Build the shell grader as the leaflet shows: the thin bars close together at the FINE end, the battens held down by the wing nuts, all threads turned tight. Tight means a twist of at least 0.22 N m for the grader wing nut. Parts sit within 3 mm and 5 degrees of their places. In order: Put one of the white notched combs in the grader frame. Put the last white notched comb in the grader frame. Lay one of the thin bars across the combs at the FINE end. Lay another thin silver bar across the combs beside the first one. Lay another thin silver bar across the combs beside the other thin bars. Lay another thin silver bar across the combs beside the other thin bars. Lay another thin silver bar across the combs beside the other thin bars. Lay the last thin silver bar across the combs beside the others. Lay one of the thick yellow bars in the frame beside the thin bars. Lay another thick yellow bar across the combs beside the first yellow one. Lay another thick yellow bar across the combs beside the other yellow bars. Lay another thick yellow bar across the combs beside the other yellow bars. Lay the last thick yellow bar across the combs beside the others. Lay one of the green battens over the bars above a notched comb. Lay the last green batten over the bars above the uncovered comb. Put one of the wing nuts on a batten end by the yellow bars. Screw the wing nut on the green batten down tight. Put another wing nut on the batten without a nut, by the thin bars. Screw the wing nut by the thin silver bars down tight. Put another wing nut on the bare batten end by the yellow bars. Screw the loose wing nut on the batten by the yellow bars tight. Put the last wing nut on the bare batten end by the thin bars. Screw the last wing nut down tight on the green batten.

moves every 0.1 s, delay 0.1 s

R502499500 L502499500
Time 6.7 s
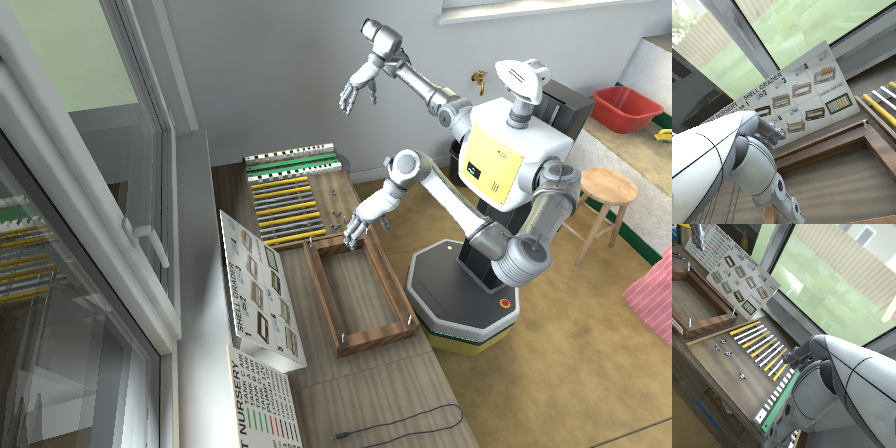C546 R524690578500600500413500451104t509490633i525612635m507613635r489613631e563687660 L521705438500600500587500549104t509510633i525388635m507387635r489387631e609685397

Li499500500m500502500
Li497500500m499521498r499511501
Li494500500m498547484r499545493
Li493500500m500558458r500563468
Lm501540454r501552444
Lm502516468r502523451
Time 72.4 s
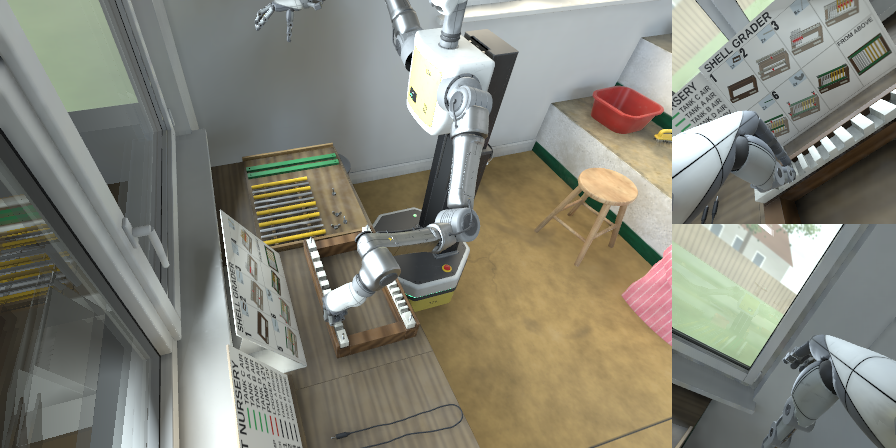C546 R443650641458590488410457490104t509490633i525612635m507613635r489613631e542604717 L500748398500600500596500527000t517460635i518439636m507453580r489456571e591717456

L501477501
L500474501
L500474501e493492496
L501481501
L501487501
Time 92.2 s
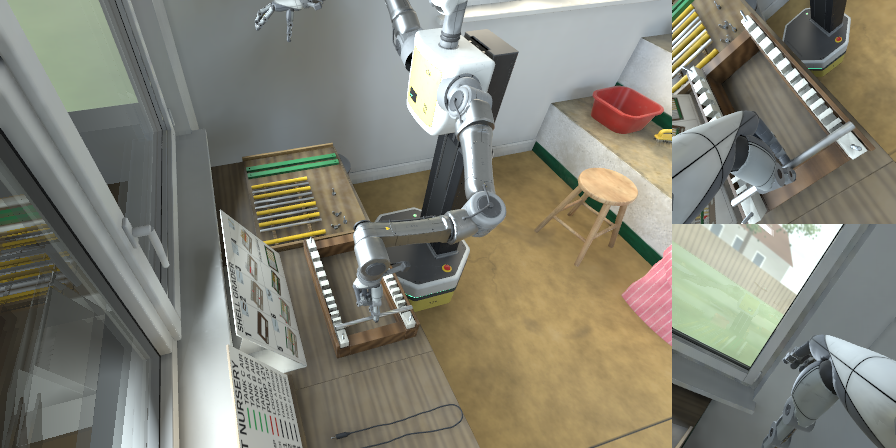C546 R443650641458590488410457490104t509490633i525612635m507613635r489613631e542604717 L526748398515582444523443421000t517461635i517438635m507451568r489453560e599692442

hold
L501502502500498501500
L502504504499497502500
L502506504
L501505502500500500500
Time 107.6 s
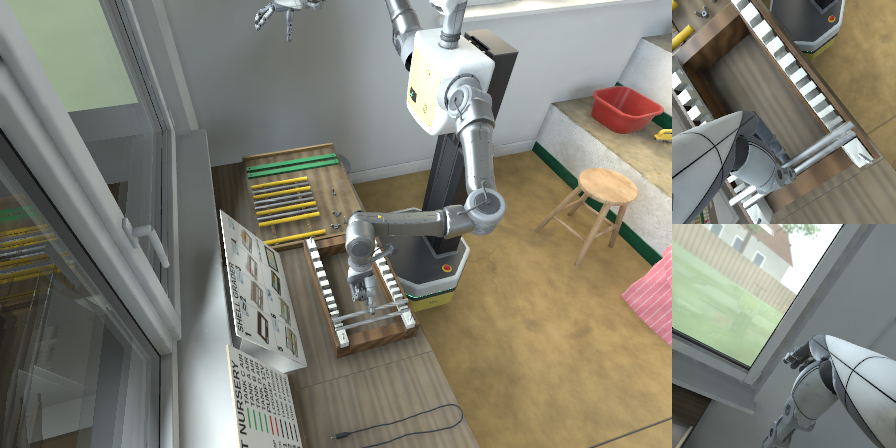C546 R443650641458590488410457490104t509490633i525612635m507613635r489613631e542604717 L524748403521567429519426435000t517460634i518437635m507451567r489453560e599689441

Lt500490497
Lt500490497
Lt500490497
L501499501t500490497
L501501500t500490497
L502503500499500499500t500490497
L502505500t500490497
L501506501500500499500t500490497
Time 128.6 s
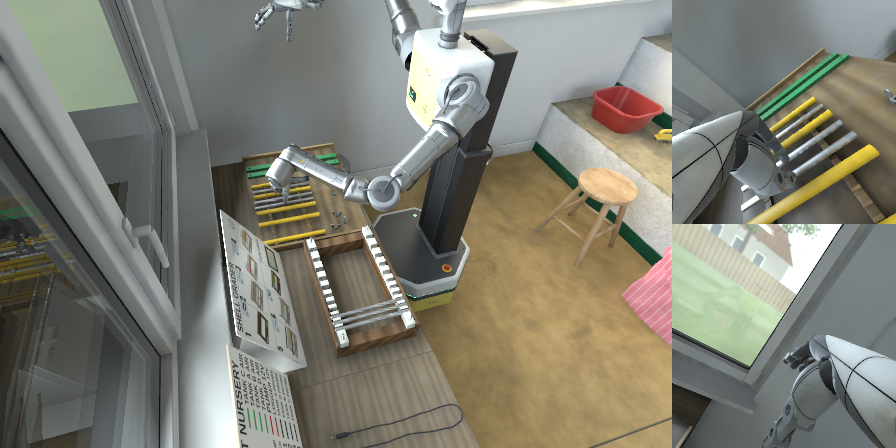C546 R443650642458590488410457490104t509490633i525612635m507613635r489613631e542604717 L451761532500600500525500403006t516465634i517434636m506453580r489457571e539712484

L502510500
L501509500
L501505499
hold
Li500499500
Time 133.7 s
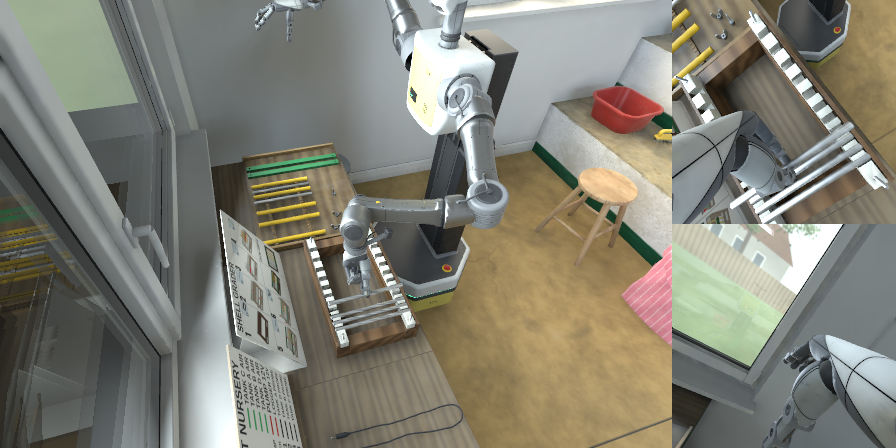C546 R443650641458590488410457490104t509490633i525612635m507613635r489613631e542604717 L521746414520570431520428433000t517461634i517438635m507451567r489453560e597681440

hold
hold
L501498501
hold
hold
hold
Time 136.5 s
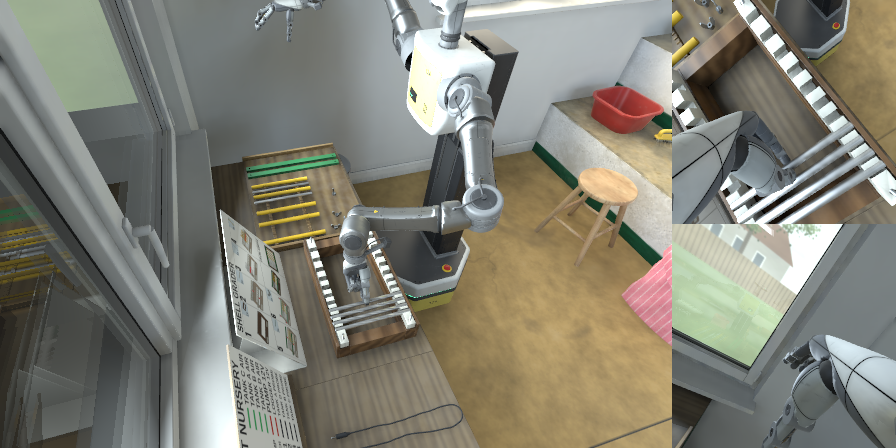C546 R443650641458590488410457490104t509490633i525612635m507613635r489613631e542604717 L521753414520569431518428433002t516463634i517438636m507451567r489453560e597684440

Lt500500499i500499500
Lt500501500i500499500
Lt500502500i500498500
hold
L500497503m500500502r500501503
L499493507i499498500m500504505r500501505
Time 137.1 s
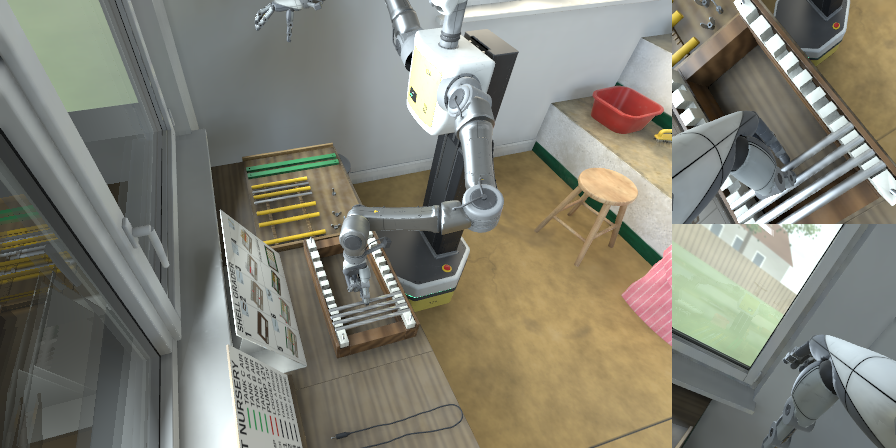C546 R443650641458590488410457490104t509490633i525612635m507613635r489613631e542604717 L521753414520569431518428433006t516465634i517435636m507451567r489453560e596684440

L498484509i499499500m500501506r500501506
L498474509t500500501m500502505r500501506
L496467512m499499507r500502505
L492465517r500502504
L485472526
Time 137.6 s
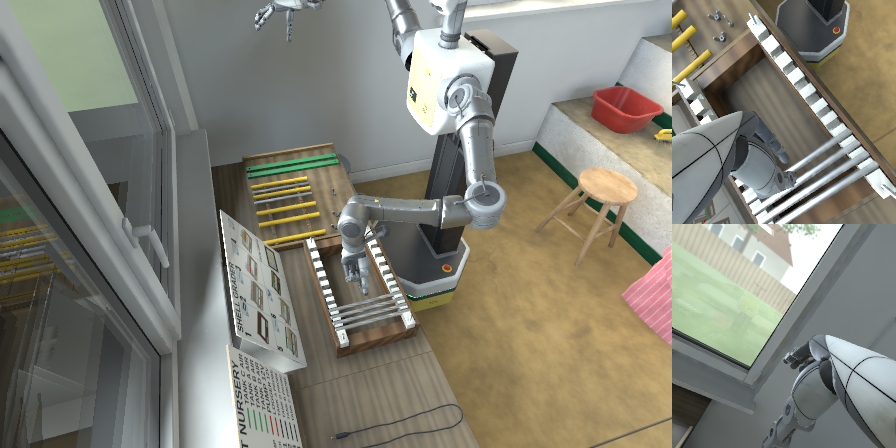C546 R443650641458590488410457490104t509490633i525612635m507613635r489613631e542604717 L519742419520569431518428433005t516465634i517433636m507454577r489456570e596679439

L478486537m500500502
L472497545
L471500547m500500501
L471500548
L472500548
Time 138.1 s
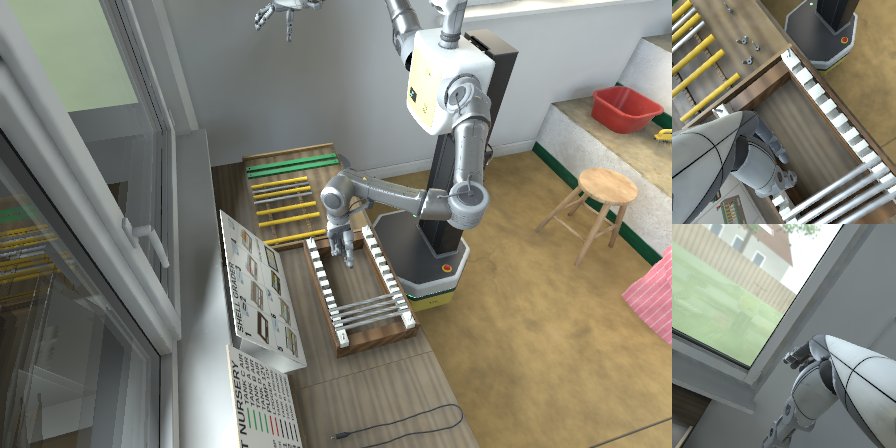C546 R443650641458590488410457490104t509490633i525612635m507613635r489613631e542604717 L507737441520569431518428433005t516465635i517434636m507453580r489457571e581685443

L472500547e460510514
L472500547e460499513
L472500547e460499515
L472500547501500501500e460498517
L472501546504500501500e463496517
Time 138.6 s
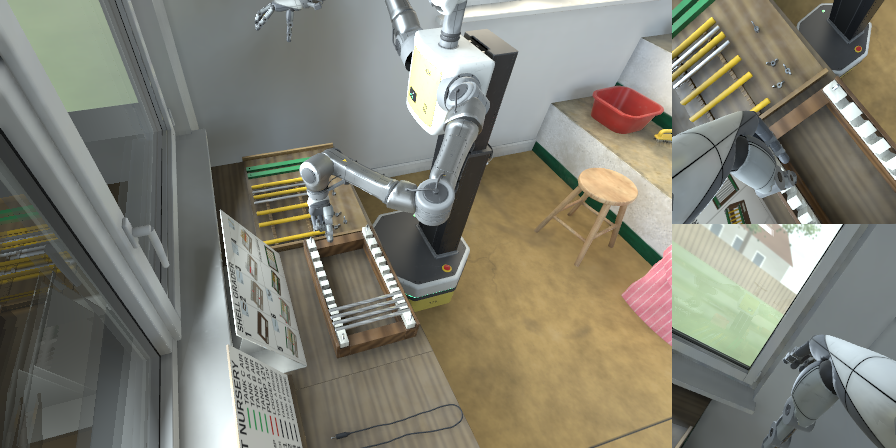C546 R443650641458590488410457490104t509490633i525612635m507613635r489613631e542604717 L492737466521569431518428433005t516465635i517434636m507453580r489457571e560686452

L473501546507500502500e468501518
L475501543511500504500e475507517
L477501538516501506500
L479502533518501507500
L481503531519500507500
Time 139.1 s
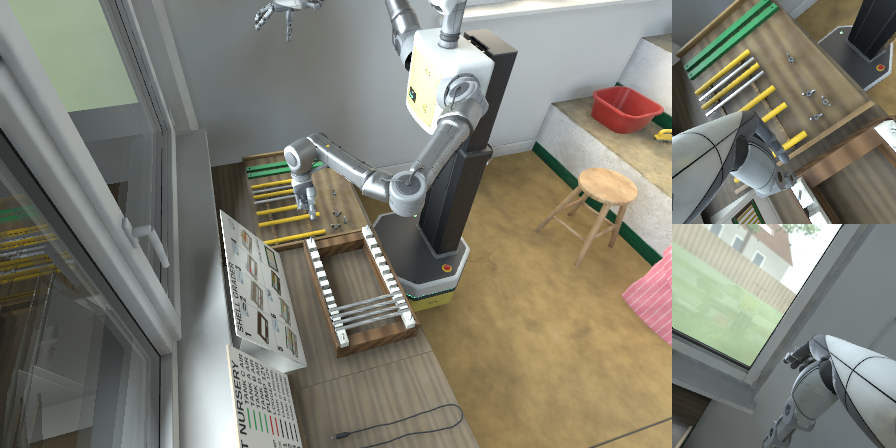C546 R443650642458590488410457490104t509490633i525612635m507613635r489613631e542604717 L478739490516582445521442421005t516465635i517434636m507453580r489457571e549689460

L481503530519500506500
L481503530519500506500e495521513
L481503530519500507500e495524515
L481504529518500507500e495520514
L481504529518500507500
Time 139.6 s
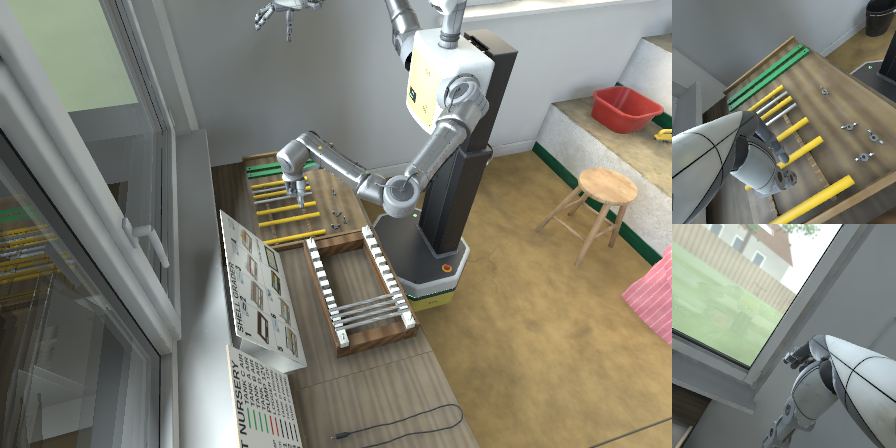C546 R443650642458590488410457490104t509490633i525612635m507613635r489613631e542604717 L467741509508597475525474407005t516465635i517434636m507453580r489457571e546698466

L482504530519500506500
L482506530518501506500
L481510530517500506500
L482515528514500506500
L485519524509500504500
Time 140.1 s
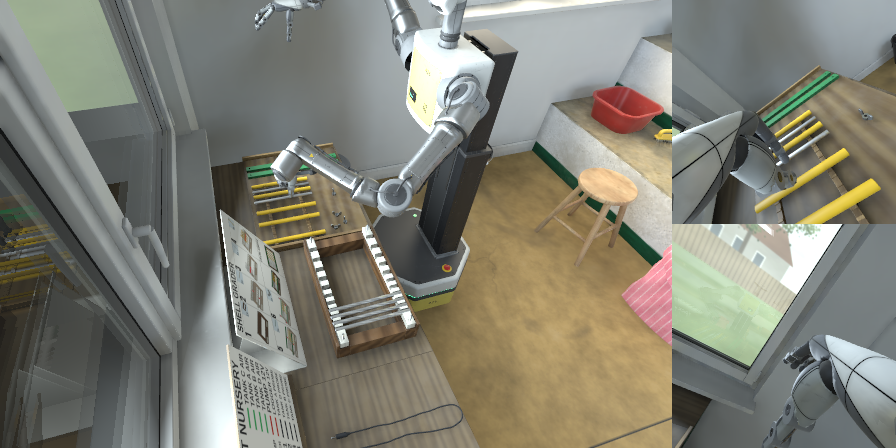C546 R443650642458590488410457490104t509490633i525612635m507613635r489613631e542604717 L457745527499600507526507404005t516465635i517434636m507453580r489457571e543708475

L488522520505500503500
L489524518503500502500
L492522514
L495517510501499501500
L498510506
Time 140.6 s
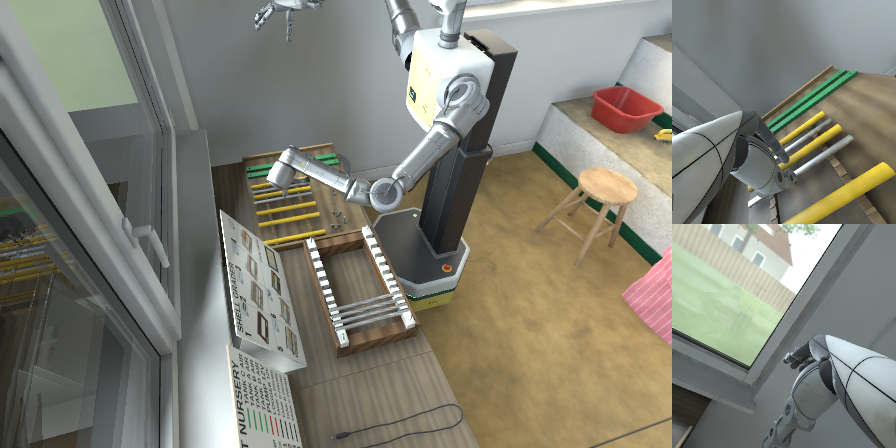C546 R443650642458590488410457490104t509490633i525612635m507613635r489613631e542604717 L450757538497599515525515404005t516465635i517434636m507453580r489457571e540713485

L500504502
hold
hold
hold
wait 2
L501499498
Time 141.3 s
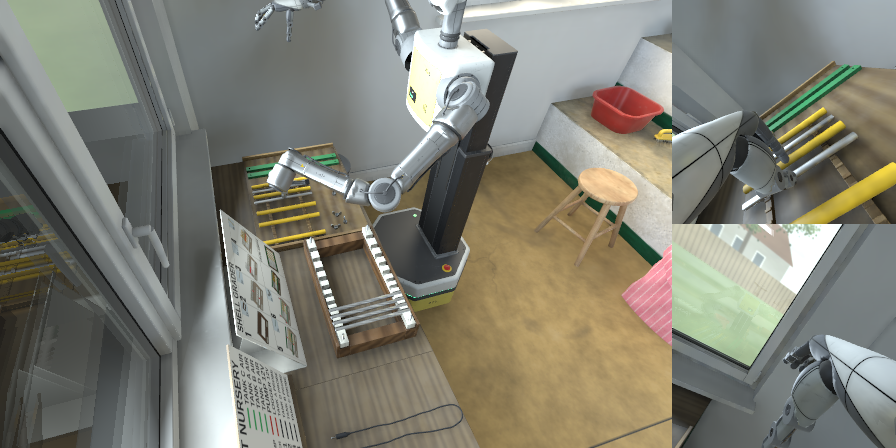C546 R443650642458590488410457490104t509490633i525612635m507613635r489613631e542604717 L450759539496599515526516405005t516465635i517434636m507453580r489457571e539714485

hold
hold
L502499499
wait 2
L502503500
L502508500
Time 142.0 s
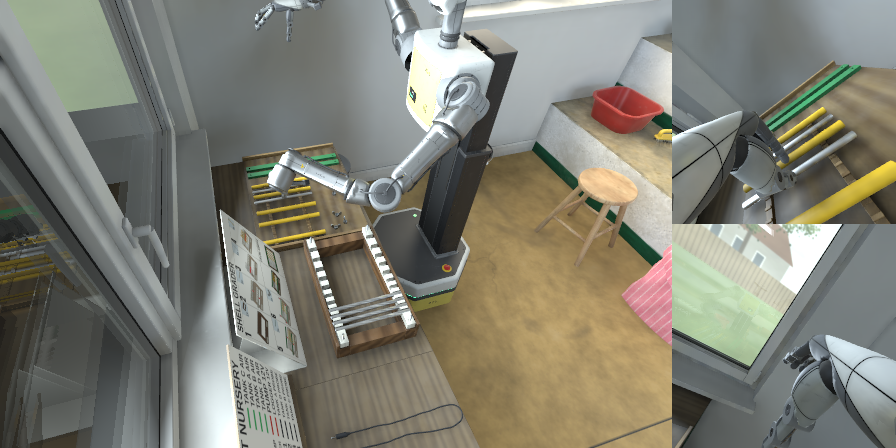C546 R443650642458590488410457490104t509490633i525612635m507613635r489613631e542604717 L450759538496599515526516405005t516465635i517434636m507453580r489457571e540714485

L502511501
L501511501
L501510501
L501508501
L501505500
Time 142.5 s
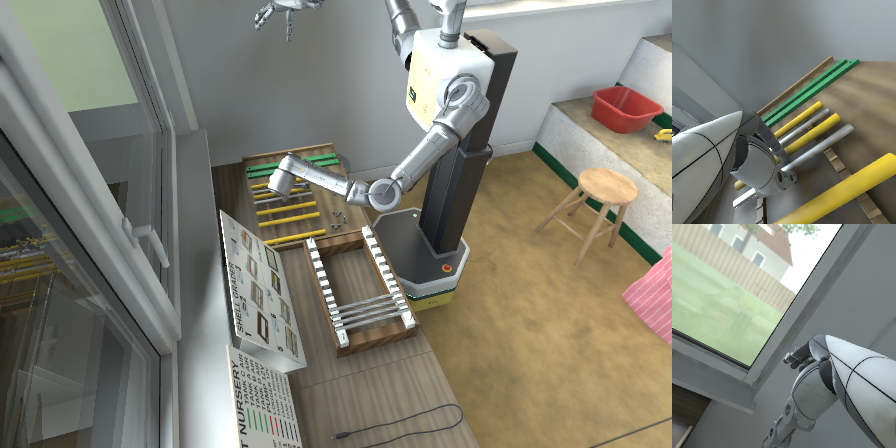C546 R443650642458590488410457490104t509490633i525612635m507613635r489613631e542604717 L450765539496599515526516405005t516465635i517434636m507453580r489457571e540716487

hold
hold
L502499500t500498500i500502500
Lt501494500i501505500
Li501506500
Lt501495500i501506500
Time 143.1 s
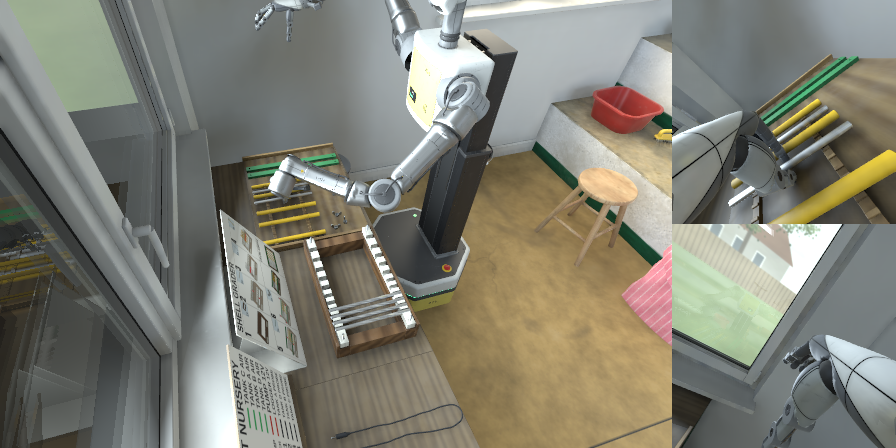C546 R443650642458590488410457490104t509490633i525612635m507613635r489613631e542604717 L450766539496599515526516405001t516462635i517436636m507453580r489457571e540716487

Lt500496498i500505498
Lt501492497i501509497m500500498r500500498
Lt501488495i502512495m500500496r500500497
Lt501488496r500500497
Lt501488497i502512496m500500497r500500497
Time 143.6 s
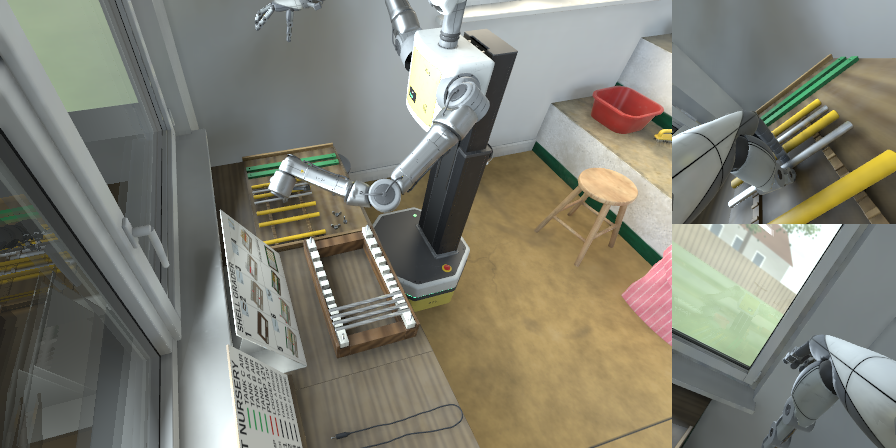C546 R443650642458590488410457490104t509490633i525612635m507613635r489613631e542604717 L450766539496599515526516405000t517461634i517438636m507453577r489457569e540716487

Lt501488496m500500497r500500497
Lt501488496m500500497r500500497
Lt501488496m500500497r500499497
Lt501488497m500500497r500499497
L501498499t501488497m500500497r500499497
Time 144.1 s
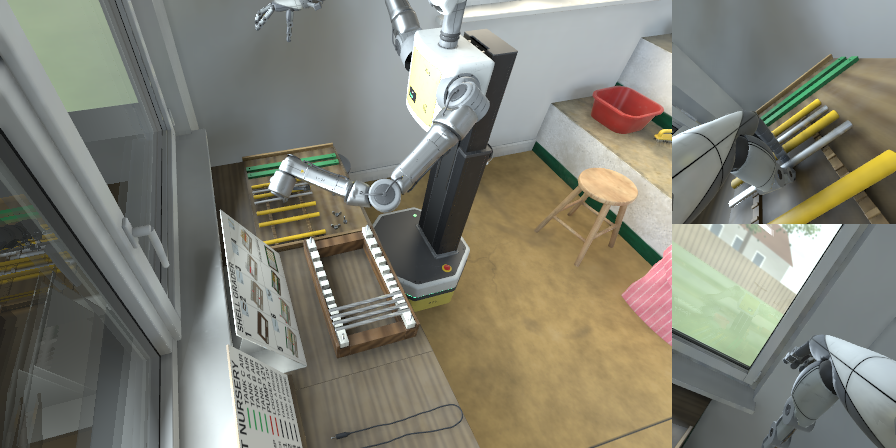C546 R443650642458590488410457490104t509490633i525612635m507613635r489613631e542604717 L450766539496599515526516405000t517460634i517438636m507453573r489456564e540716487

L501493499t501488496m500500497
L501486499t501488496m500500497r500499498
L503477497t501488496m500499497
L506469492t501488496r500498499
L510461485499500500500t501488496
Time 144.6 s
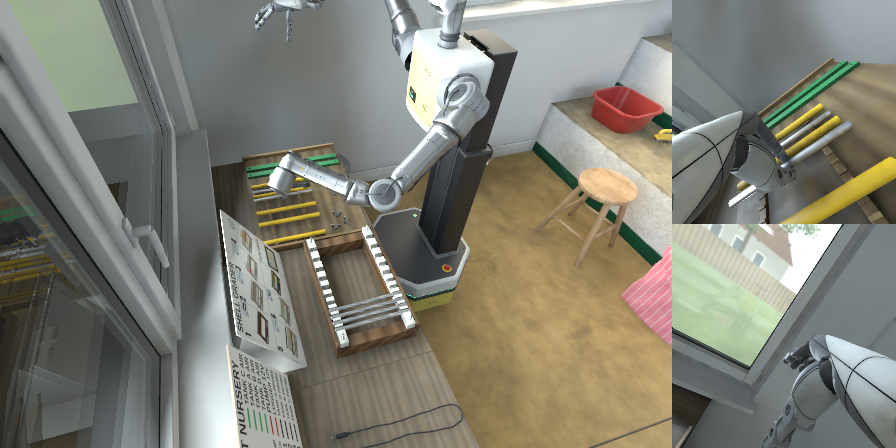C546 R443650642458590488410457490104t509490633i525612635m507613635r489613631e542604717 L450759538496599515526516405000t517460634i517438636m507452568r489454561e541714484

L515459478498501499500t501488496
L521468468495500498500t501489496
L527480460493500497500t501489496
L529490455491500496500t501489496
L530494453490500496500t501488497
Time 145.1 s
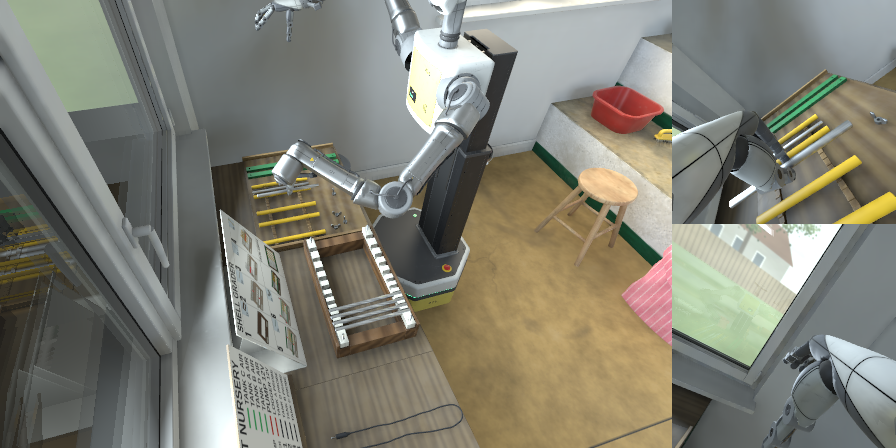C546 R443650642458590488410457490104t509490633i525612635m507613635r489613631e542604717 L460744522498600506526507404000t517460634i517438636m507452568r489453560e549707469

L530496454490500496500t501488497
L530496454490500496500t501488497
L530495454490500496500t501488496e522482477
L531496454489500496500t501488496
L531496453489500496500t501488496
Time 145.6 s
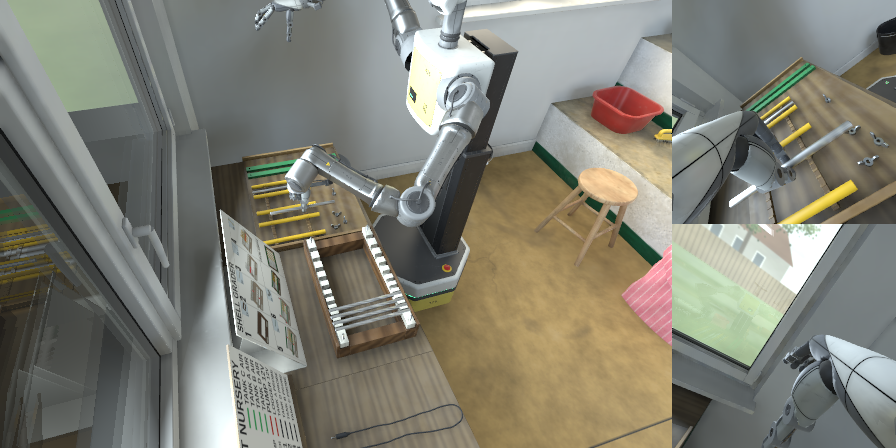C546 R443650641458590488410457490104t509490633i525612635m507613635r489613631e542604717 L475742496503599488526487404000t517460635i517438636m507452568r489453560e562699456

L530496454490500496500t500489496
L530496454490500496500t500489496
L530497454489500496500t500489496
L530496454489499496500t500489496
L530496454490499496500t500489496i502513495
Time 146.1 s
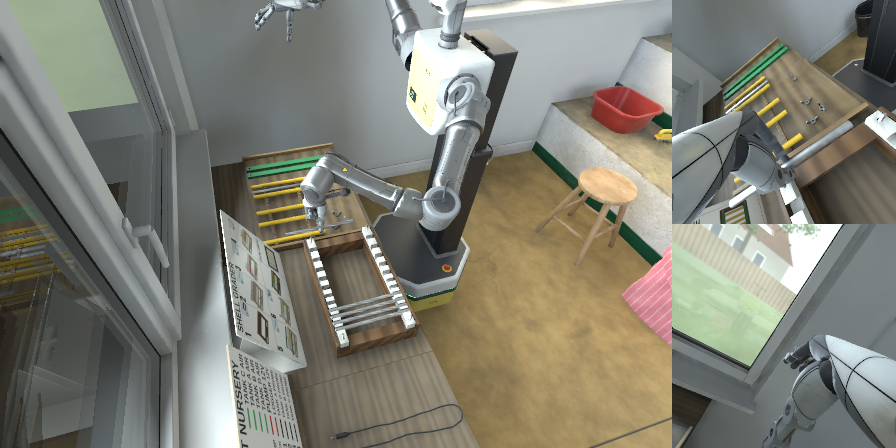C546 R443650641458590488410457490104t509490633i525612635m507613635r489613631e542604717 L490740471509595469525468409000t517460634i517438636m507452568r489453560e575690447

L530496455490500496500t500489496
L530496455489500496500t500488497
L530496455489500497500t501488497i502512496
L529496455489500497500t501488496
L529496455489499496500t501487496
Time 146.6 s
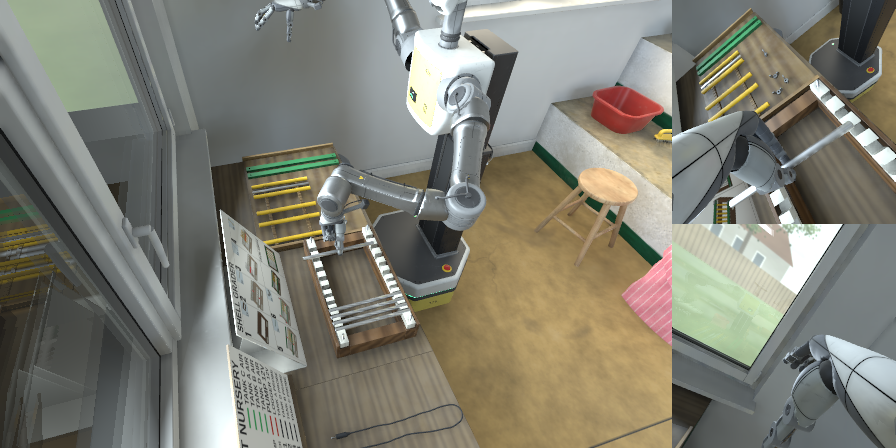C546 R443650641458590488410457490104t509490633i525612635m507613635r489613631e542604717 L505738445513587452523450417000t517461635i517438636m507452568r489453560e588682441

L529497456490499496500t500488496
L527502460491500497500t500489497
L523508466492500498500t500489496
L517516476494500498500t500488496
L511522485t500488496
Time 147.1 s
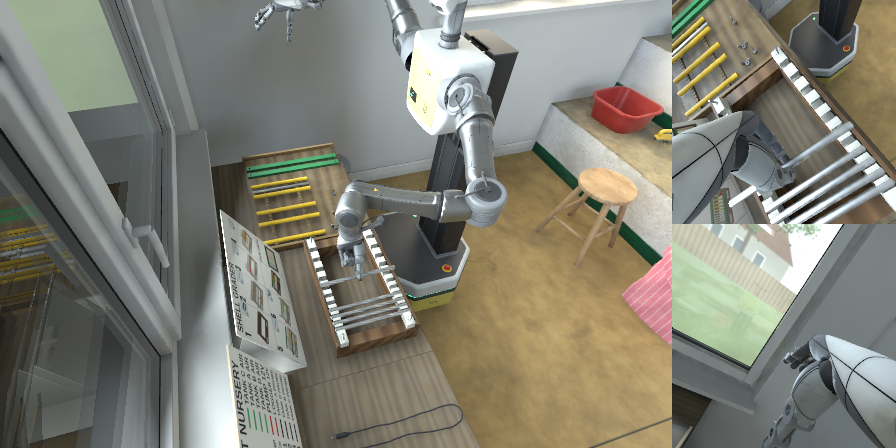C546 R443650641458590488410457490104t509490633i525612635m507613635r489613631e542604717 L518740422518577438522436426000t517461634i517438636m507452568r489453560e597678439

L506521493t500488497
L503515497499500500500t500488497
L502508500t500488496
L501502501t500488496
Lt500488496
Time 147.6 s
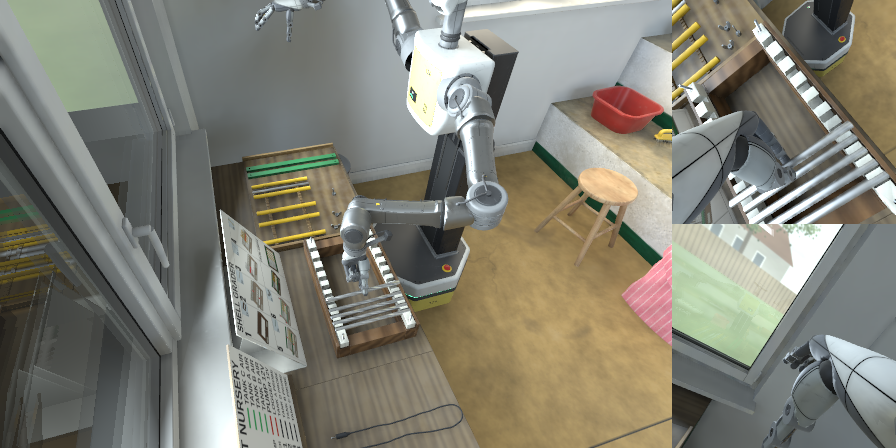C546 R443650641458590488410457490104t509490633i525612635m507613635r489613631e542604717 L520748419519575437521434427000t517460635i517438636m507452568r489453560e598681440

Lt500489496
Lt500489496
Lt500489496
L501499502t500488496
Lt500489497
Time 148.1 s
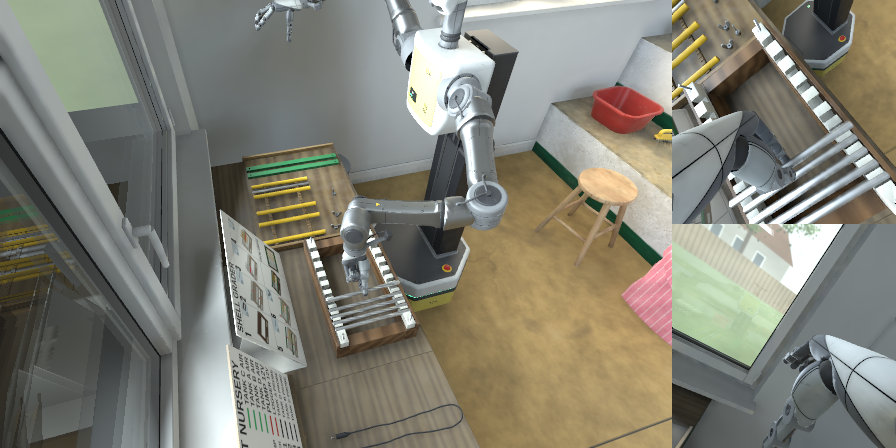C546 R443650641458590488410457490104t509490633i525612635m507613635r489613631e542604717 L520748419519575437521434427000t517460634i517438636m507452568r489453560e598681440

L500498502t500489497
Lt500488497
Lt500488496
Lt500488496
L502500500t500488496
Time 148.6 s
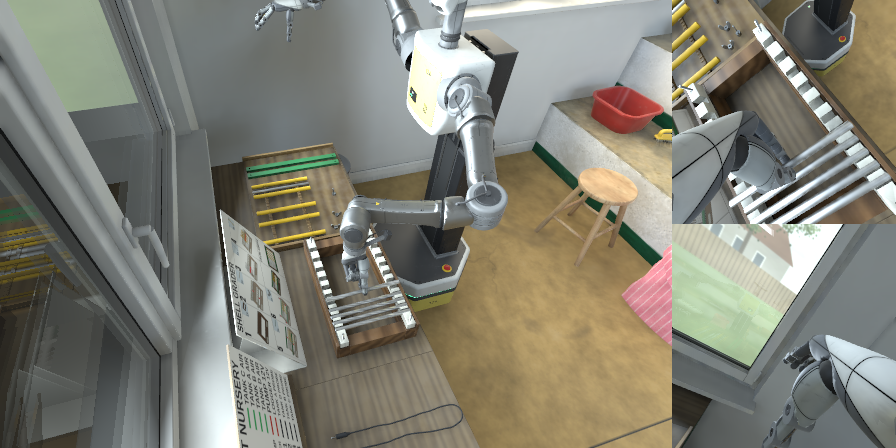C546 R443650641458590488410457490104t509490633i525612635m507613635r489613631e542604717 L520748419519575437521434427000t517460635i517438636m507452568r489453560e597681440

L502503500500500499500t500489496
L502505500t500489496
L501505500501500498500t500488496
L501505500t500488497
L501505501t500488497
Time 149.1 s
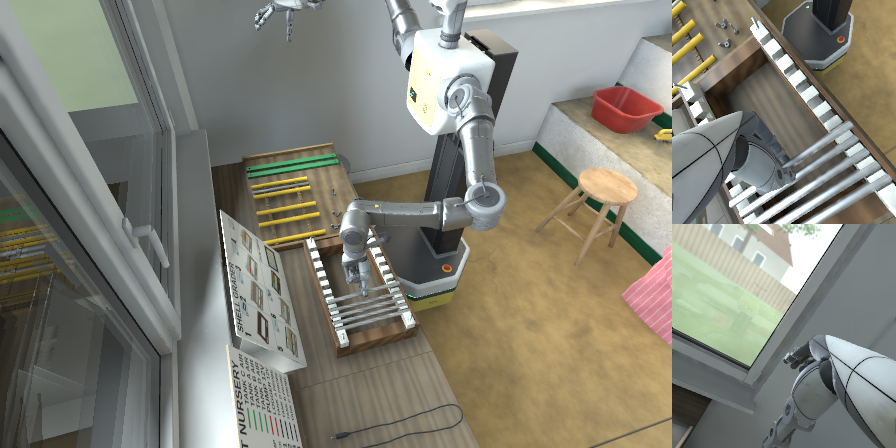C546 R443650641458590488410457490104t509490633i525612635m507613635r489613631e542604717 L520751419520576438519435427000t517460634i517438636m507452568r489453560e596683440

L501504501t500488496
L500502501499500501500t500488496
L499501501499500502500t500488496
L500503501499500503500t500489496
L501503501499500503500t500489496
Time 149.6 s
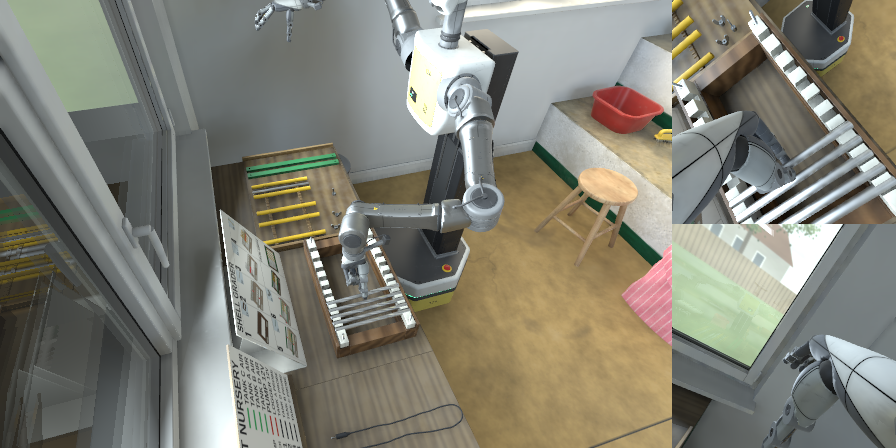C546 R443650641458590488410457490104t509490633i525612635m507613635r489613631e542604717 L520753419520575437520434427000t517460634i517438636m507452568r489453560e596684440

Lt500489496
Lt500489496
Lt500489497
Lt500489497
Lt500494498i501506498
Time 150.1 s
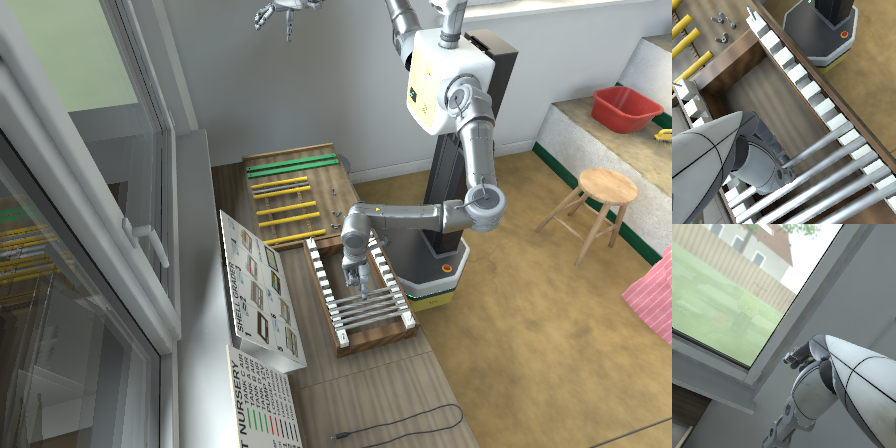C546 R443650641458590488410457490104t509490633i525612635m507613635r489613631e542604717 L520754419518575437522434428000t517461634i517438636m507452568r489453560e598684440

Lt500500499i500500501
Lt500501500i500499500
hold
Lt500501500i500499499
Lt500502500
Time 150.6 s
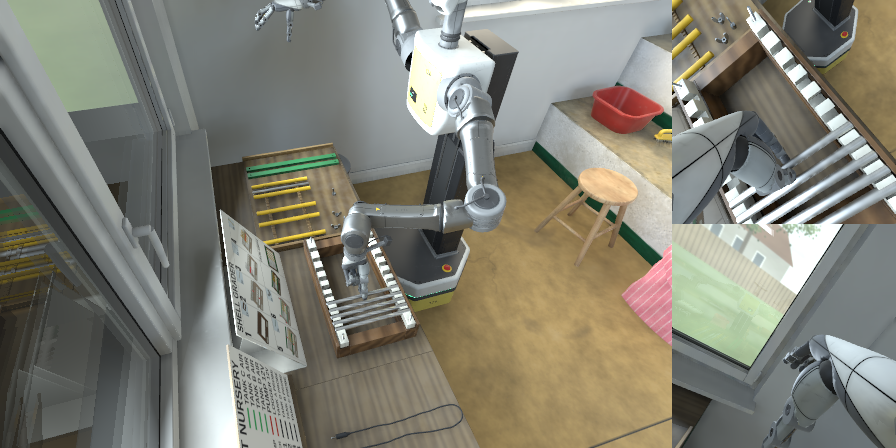C546 R443650641458590488410457490104t509490633i525612635m507613635r489613631e542604717 L520754419518575437522434428002t517462634i517436636m507452568r489453560e598684440

Lt499505500i499496500
Li499497500
Lt499505500
hold
L500497502t500501500m500500502r500501503
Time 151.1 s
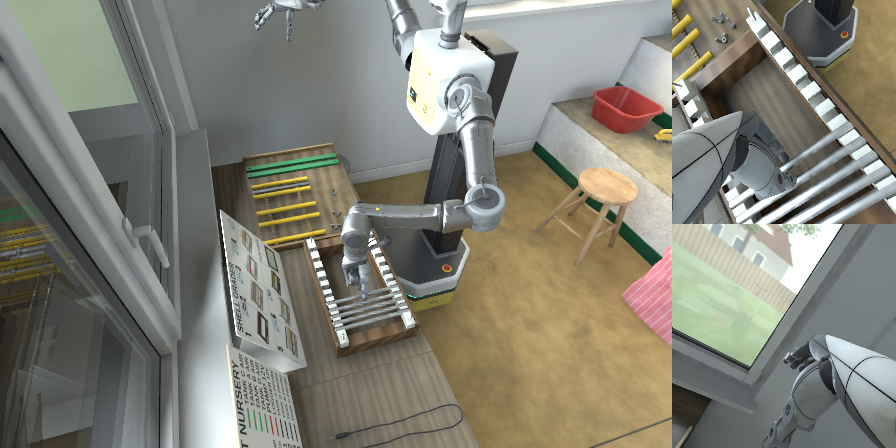C546 R443650641458590488410457490104t509490633i525612635m507613635r489613631e542604717 L520754419518575437522434428008t516467634i516433636m507452568r489453560e598684440

L499492506t500499501m500503505r500501505
L498482508t500500501i500502499m500501512r500503510
L499472508t500495499i501506498m500500509r500502507
L496466512501500501500t500499500i500501500m500500503r500501505
L491465518503500501500m500500502
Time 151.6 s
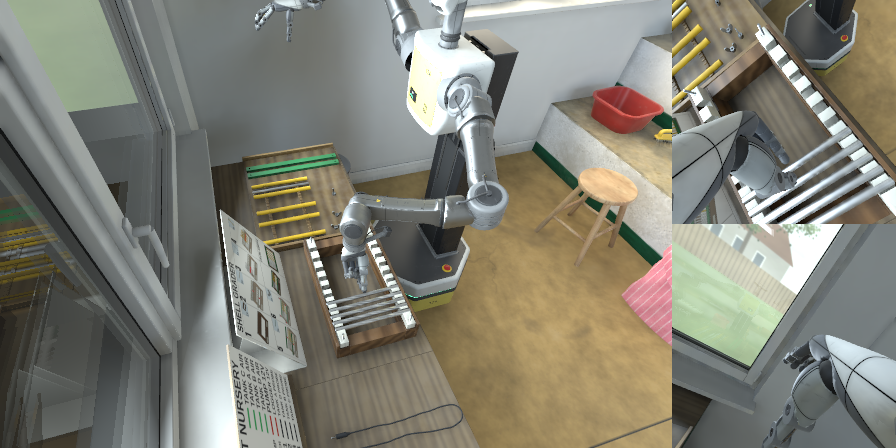C546 R443650641458590488410457490104t509490633i525612635m507613635r489613631e542604717 L518743423517576437522435427003t516464634i517436635m507453578r489456570e598679439

L484474528504500501500t500501500
L478488538506500501500
L473499546508500502500
L472502548508500502500r500501500
L472502548508500502500
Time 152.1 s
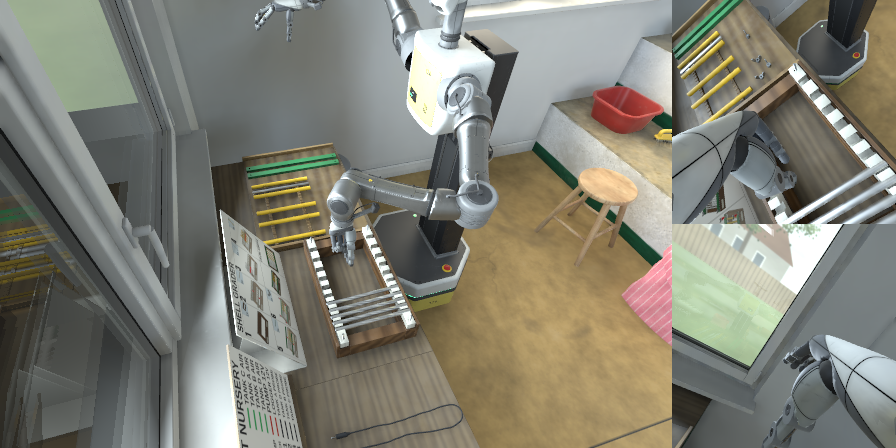C546 R443650641458590488410457490104t509490633i525612635m507613635r489613631e542604717 L507738444515583446523444421005t516465634i517434636m507453580r489456571e588683441

L473501548508500503500
L473501548509500503500
L472502548509500503500
L472502548508500503500
L472502548508501503500
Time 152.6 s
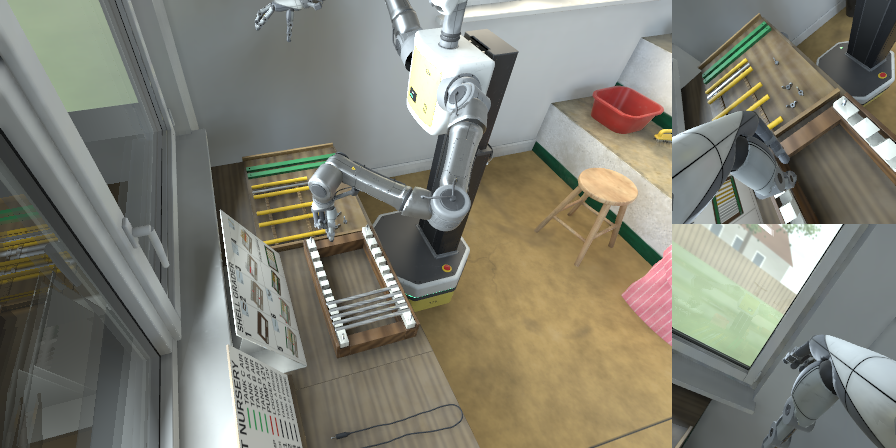C546 R443650641458590488410457490104t509490633i525612635m507613635r489613631e542604717 L492739471511590459525457413005t516465634i517434636m507453580r489457571e573691448

L473502547508501503500
L473502547508500503500
L473502547508500503500
L473502547509500503500
L473502547509501503500
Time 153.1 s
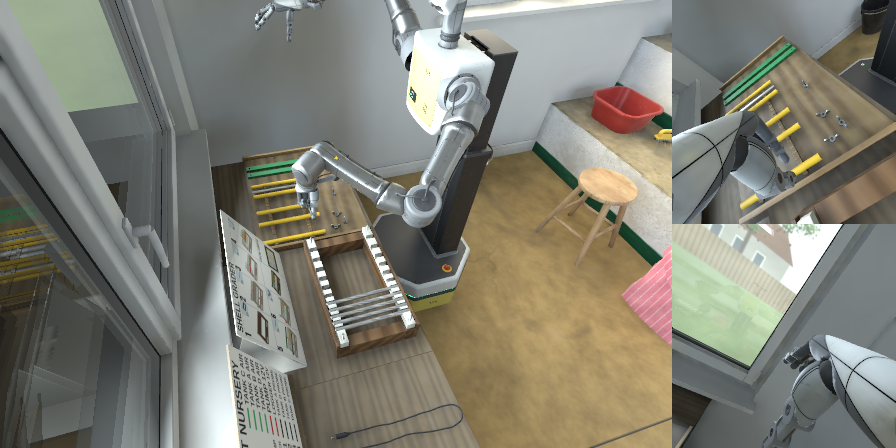C546 R443650641458590488410457490104t509490633i525612635m507613635r489613631e542604717 L479741494508595471526470408005t516465634i517434636m507453580r489457571e561697455

L472502547508501503500
L473502547508500503500
L473502547508500503500
L473502547508500503500
L473502546508500504500
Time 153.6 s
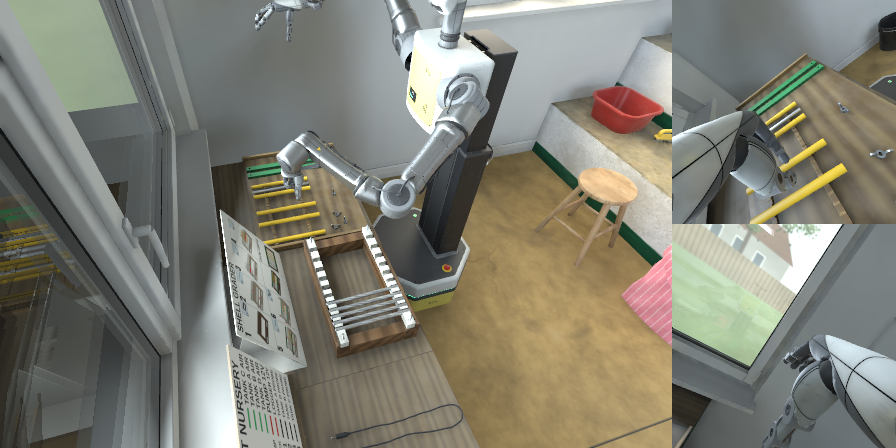C546 R443650642458590488410457490104t509490633i525612635m507613635r489613631e542604717 L463743524504599487526486404005t516465634i517434636m507453580r489457571e543704472

L474504545508500504500
L474508544507500503500
L477512539506500503500
L482516531504500503500
L486519523502500502500
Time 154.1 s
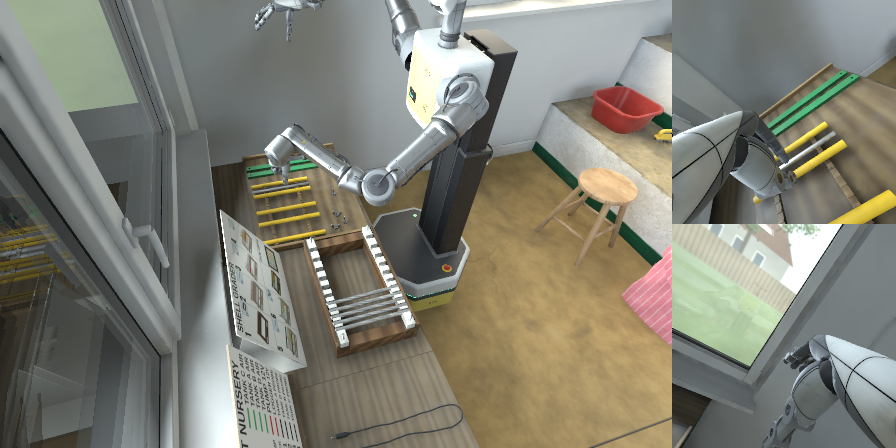C546 R443650642458590488410457490104t509490633i525612635m507613635r489613631e542604717 L451747545501600498526498403005t516465634i517434636m507453580r489457571e534707486

L489522520
L491522516501500501500
L494518511
L497511505
L500504501
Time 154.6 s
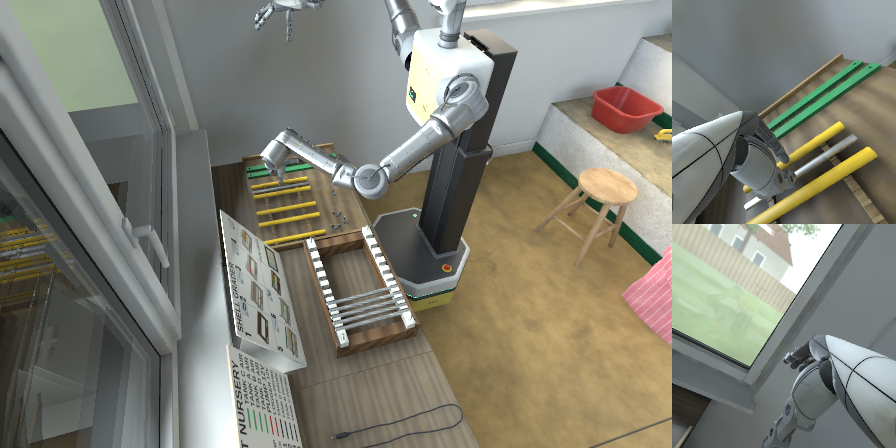C546 R443650642458590488410457490104t509490633i525612635m507613635r489613631e542604717 L445758555501600500526500403005t516465634i517434636m507453580r489457571e529710497

hold
L502499499500500501500
hold
hold
hold
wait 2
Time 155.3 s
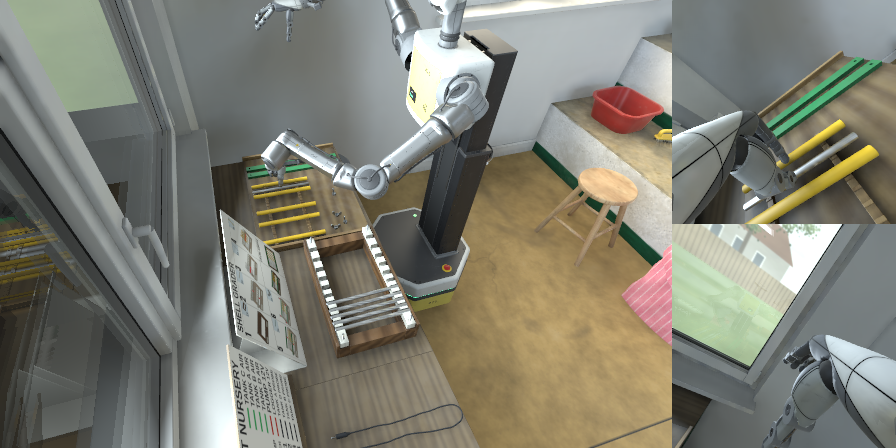C546 R443650642458590488410457490104t509490633i525612635m507613635r489613631e542604717 L445759555500600500526500403005t516465634i517434636m507453580r489457571e530711497

L502499498
hold
hold
hold
L501503500
L502508500
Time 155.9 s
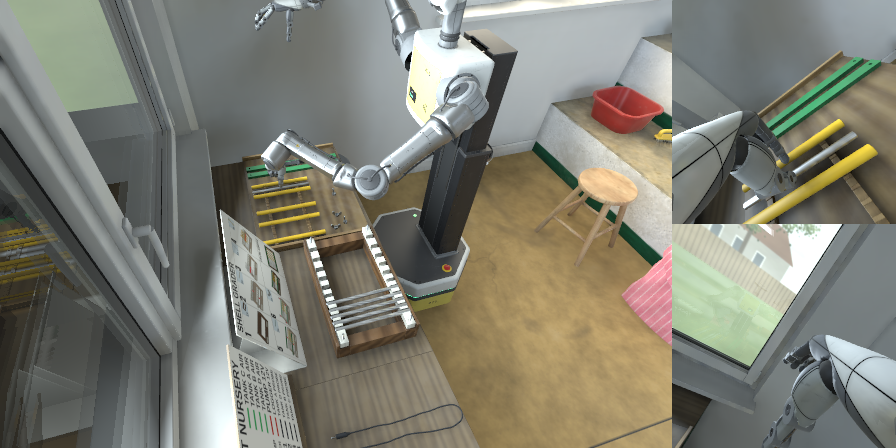C546 R443650642458590488410457490104t509490633i525612635m507613635r489613631e542604717 L445759554500600500526500403005t516465634i517434636m507453580r489457571e530711497

L502511500
L502511499
L502510499
L502508499
L501505499
